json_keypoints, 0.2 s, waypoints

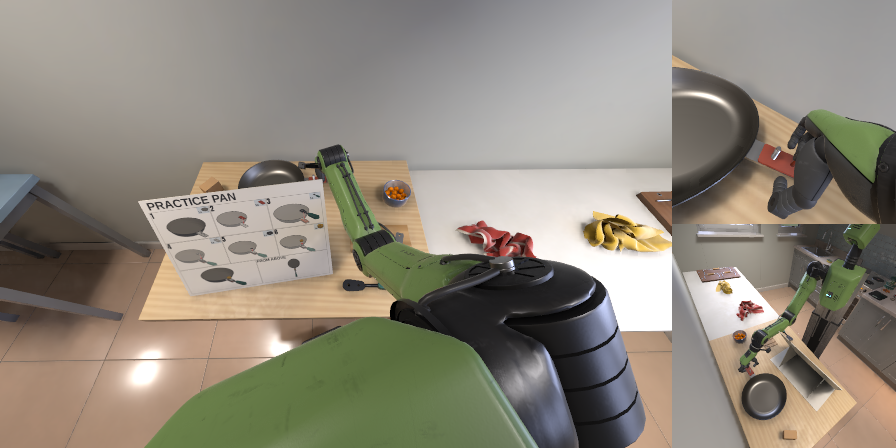R 665 -182 46, 4 18 -98, 94 -33 -2, 28, tips 16 17 107, 16 77 107, 6 44 78, -10 41 66. Base. Head -22 59. Camera 113 -26 672, 48 -20 -85, -38 -92 0
{"arm": {"points": [659.8, -203.6, 164.4, 641.7, -174.3, 46.9, 687.3, -190.4, 45.9], "thumb": [16.0, 17.0, 106.5], "index": [16.1, 76.7, 107.2], "middle": [5.7, 43.9, 78.4], "ring": [-9.7, 40.6, 65.8]}, "base": [0.0, 0.0, 0.000], "head": [-0.391, 1.025]}

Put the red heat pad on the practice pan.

{"arm": {"points": [645.7, -213.5, 187.4, 636.9, -181.1, 69.6, 681.5, -199.5, 71.2], "thumb": [15.9, 16.7, 106.3], "index": [15.9, 77.5, 107.1], "middle": [5.7, 43.9, 75.4], "ring": [-9.7, 40.6, 65.9]}, "base": [0.0, 0.0, -0.001]}
